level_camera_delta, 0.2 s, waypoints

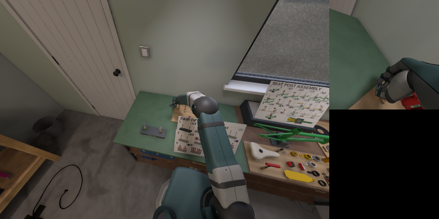R 96 788 660, 0 100 2, -14 -2 99, 9, tips 15 35 124, 24 60 126, 6 58 125. Base. Head 25 52. Camera 858, 0 79 62, 100 0 0

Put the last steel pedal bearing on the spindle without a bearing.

R474479463498494499491t501511496i498494498m500494498 B500500500
